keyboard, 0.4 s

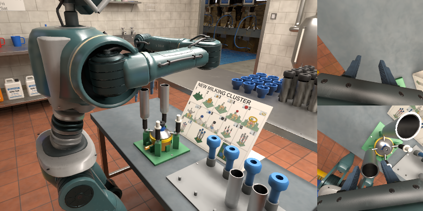R -61 319 888, -1 100 0, 99 0 -11, 55. L -157 467 1154, 0 100 0, 100 0 -9, 46. Base. Camera 601, 0 40 92, 100 -1 0

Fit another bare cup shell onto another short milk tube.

R> d39 r33 s45 z10
